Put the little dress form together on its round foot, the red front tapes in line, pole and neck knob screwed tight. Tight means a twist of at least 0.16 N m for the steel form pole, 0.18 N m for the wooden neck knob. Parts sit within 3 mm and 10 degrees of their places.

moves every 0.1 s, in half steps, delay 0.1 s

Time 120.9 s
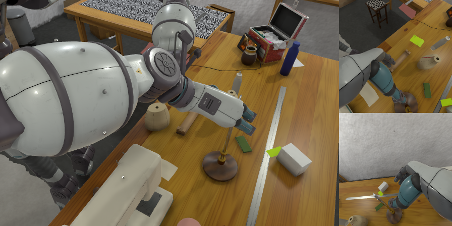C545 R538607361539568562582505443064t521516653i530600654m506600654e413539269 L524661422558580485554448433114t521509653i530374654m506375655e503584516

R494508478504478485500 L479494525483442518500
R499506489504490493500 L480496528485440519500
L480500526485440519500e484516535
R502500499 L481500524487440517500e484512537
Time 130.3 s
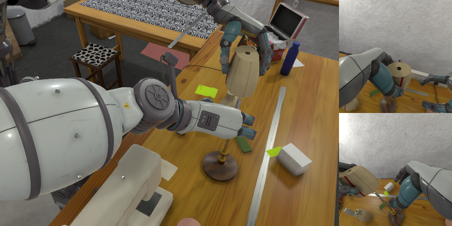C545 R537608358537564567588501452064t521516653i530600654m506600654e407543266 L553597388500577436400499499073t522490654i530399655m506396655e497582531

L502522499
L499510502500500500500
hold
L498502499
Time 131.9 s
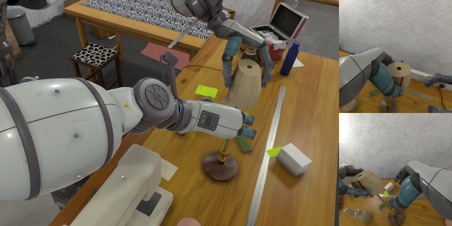C545 R537608359537564567588500452064t521516653i530600654m506600654e407543266 L554607387502577436400501497073t522490654i530399655m506396655e496588531

L500560500e491526504
L500578500e489532503
L502590501e485540502
L502598501e484548500
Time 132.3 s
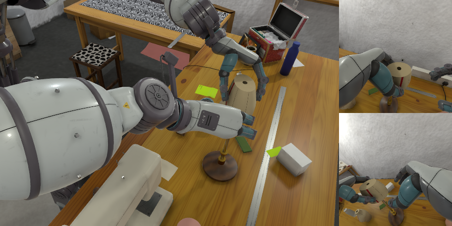C545 R537608359537564567588500452064t521516653i530600654m506600654e407543266 L554623387502577437400500497073t522490654i530399655m506396655e494595532

L502596501e484546500
L500600500e482548497
L502600501e483548495
L502598501e483546495
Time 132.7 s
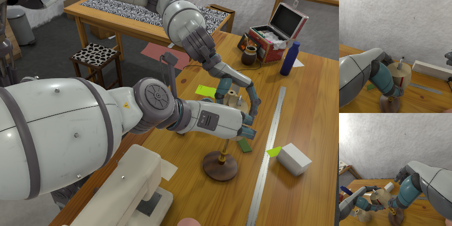C545 R537608359537564567588500452064t521516653i530600654m506600654e407543266 L554643387502577436400501497073t522491654i530399655m506396655e490605532

L502600501500498500500e481548493
L502594501e482546491
L502586501e482540491
L502570501e486532492
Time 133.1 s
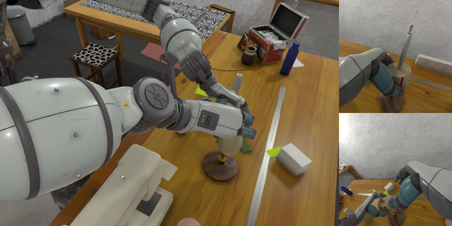C545 R537608359537564567588500452064t521516653i530600654m506600654e407543266 L554661388502577436400500497073t522491654i530399655m506396655e487612530

L502546499
L502526501
L502518501
hold
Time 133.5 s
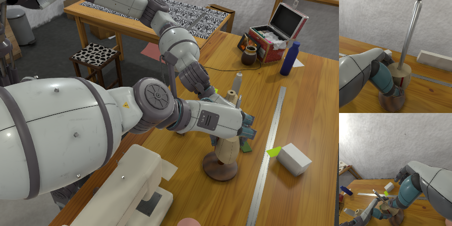C545 R537608359537564567588500452064t521516653i530600654m506600654e407543266 L553671388502577436400500497073t522491654i530399655m506397655e485617529

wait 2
L502502499t500484499i499510499m501503499
Lt500495500i500503500m500501500
Lt501500500i500499500m500499500
Lt500500501
Lt500500501i500499500m500498500
Lt499500500i500499500
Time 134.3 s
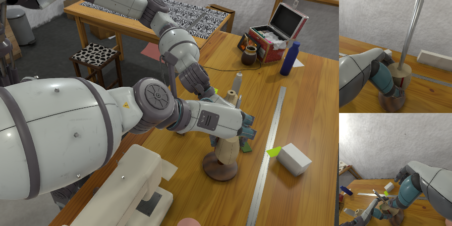C545 R537608359537564567588500452064t521516653i530600654m506600654e407543266 L554671388502577436400501497077t523494654i530398655m506396654e485618529

Lt500501499i500496500m500496500
Lt499505499i500491500m500493500
Lt499505500i500491500
Lt499503500
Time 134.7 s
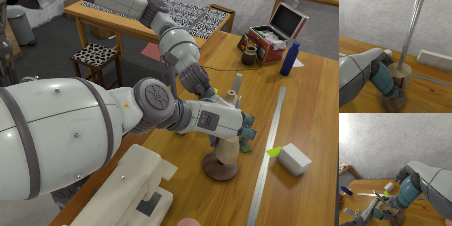C545 R537608359537564567588500452064t521516653i530600654m506600654e407543266 L554671387503577436400501497089t522499653i530390655m506389655e485618529

Lt499499500
Lt500497500
hold
L499496502
L500492506
L499476518
L497460532
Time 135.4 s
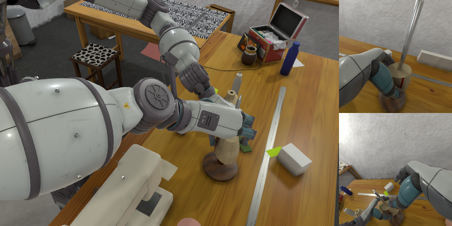C545 R537608359537564567588500452064t521516653i530600654m506600654e407543266 L554670388503577437400501497088t522497653i530388655m506388654e484617530

L499444548e497458549
L500438560502502501500e497444557
L505442572511508499500e496432561
L515454583520516495500e496422559
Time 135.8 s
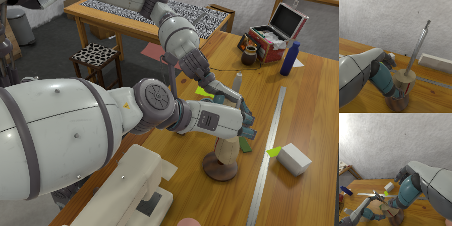C545 R537608359537564567588500452064t521516653i530600654m506600654e407543266 L554658399503578437400501497088t522497653i530388655m506388654e483606541

L527472599533526494500
L538488612543532493500
L542494619548536490500
L542496619550538491500e497422534
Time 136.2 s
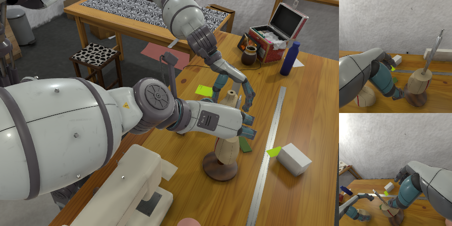C545 R537608359537564567588500452064t521516653i530600654m506600654e407543266 L560654421498591459402505517088t522497653i530388655m506388654e483589552

L541496617550536491500e499430527
L537496608546534490500e497446520
L527500582537526494500e496466514
L518498555524516496500e498478506
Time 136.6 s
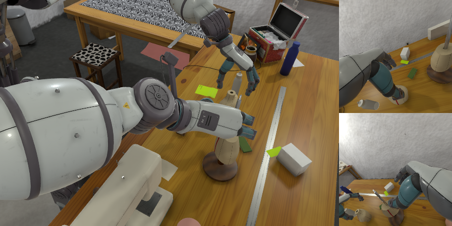C545 R537608359537564567588501452064t521516653i530600654m506600654e407543266 L568654446499600492410503543088t522497653i530388655m506388654e482578557

L509502527513508499500
hold
hold
hold
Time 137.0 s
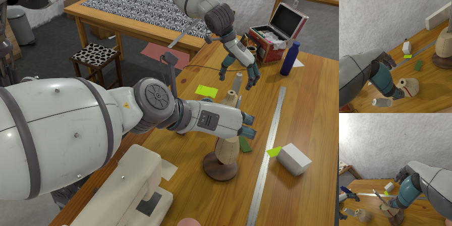C545 R537608359537564567588500452064t521516653i530600654m506600654e407543266 L570654451500600499412500548088t522497653i530388655m506388654e482576557

L500506500t500498500i500501500m500502500
L498514501t500495500i500504500m500505500
L498528501
L498536501t500495500i500504500m500505500
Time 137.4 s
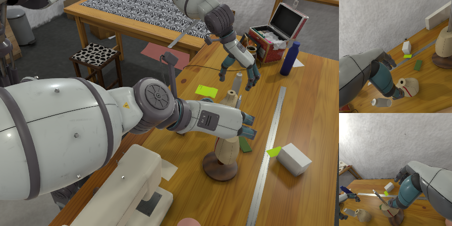C545 R537608359537564567588500452064t521516653i530600654m506600654e407543266 L569656451500600500412500548083t522494653i530391655m506391654e481578557

L499540502t500495500i500504500m500505500
L499538502i500504500m500505500
L500536500501500498500t499496500i500504500m500505500
L498532499t499496500i500505500m500505500
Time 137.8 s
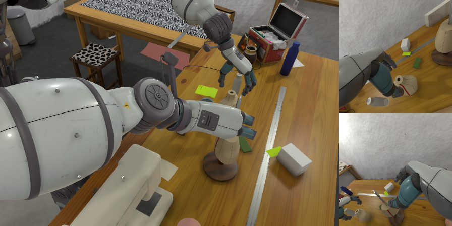C545 R537608359537564567588500452064t521516653i530600654m506600654e407543266 L569664452500600500412500548072t522489653i530395655m506397655e481581556

L498528499t500496500m500505500
L500518500t500496500i500505500m500505500
L502512501t500496500i500505500m500505500
Lt500496500i500505500m500505500
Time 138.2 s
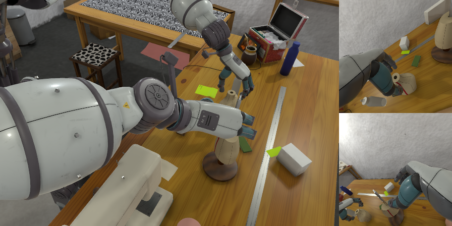C545 R537608359537564567588500452064t521516653i530600654m506600654e407543266 L569669452500600500412500548063t521485653i530400655m506403655e481583556

Lt500496500i500505500m500505500
Lt500496500i500506500m500505500
Lt500496500i500506500m500505500
Lt500496500i500506500m500505500
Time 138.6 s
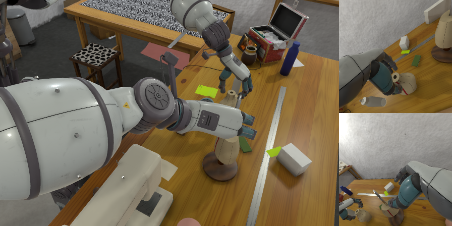C545 R537608359537564567588500452064t521516653i530600654m506600654e407543266 L569669452500600500412500548050t521479653i530408655m506410655e481584555

Lt500496500i500506500m499505500
Lt500495500i500506500m499505500
Lt500495500i500506500m500505500
Lt500495500i500506500m500505500
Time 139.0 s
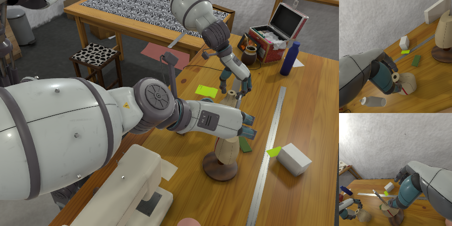C545 R537608359537564567588500452064t521516653i530600654m506600654e407543266 L569670452500600500412500548038t522474653i530416655m505417655e481584555

Lt500495500i500506500m500505500
Lt500495500i500506500m500505500
Lt499500500i500501500m500505500
Li500500499m500505500
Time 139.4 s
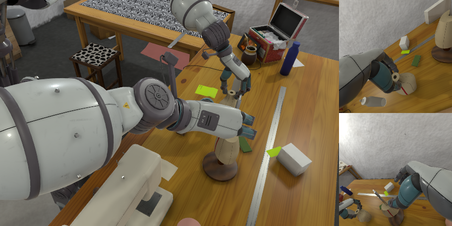C545 R537608359537564567588500452064t521516653i530600654m506600654e407543266 L569669452500600500412500548029t522471654i530420655m506422655e481584555

Lt500493499i500506498m500501499
Lt501486498i500510498m500501499
Lt501484497i499510498m500502498
Lt501486497
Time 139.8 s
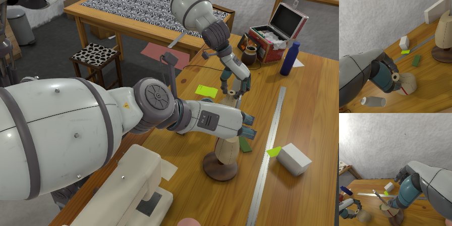C545 R537608359537564567588500452064t521516653i530600654m506600654e407543266 L569669452500600500412500548027t521469654i530421655m505423654e481584555

L500500500i499510497m501504498
L500496500
L500486500i500511497e502486501
L500472500
L500452500t502484497i500512497
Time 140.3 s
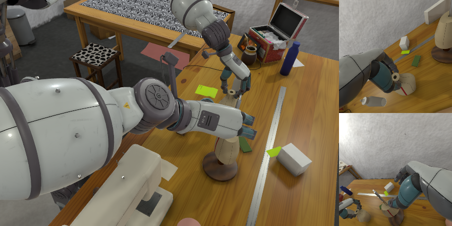C545 R537608359537564567588500452064t521516653i530600654m506600654e407543266 L569668452500600500412500548027t521470654i530421655m506423654e482583556

L498444499t502483496i499513496m500505498
L498446499t502482495
L500460500
L499480502
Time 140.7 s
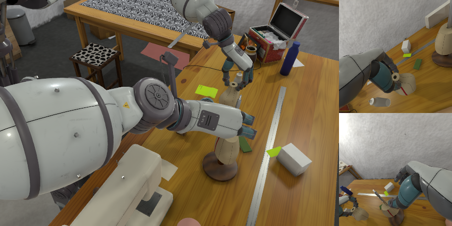C545 R537608359537564567588500452064t521516653i530600654m506600654e407543266 L569657452501600500412501548026t521469653i530422655m506423654e481578557

L500494500t502482496
hold
hold
L498482493499498502500
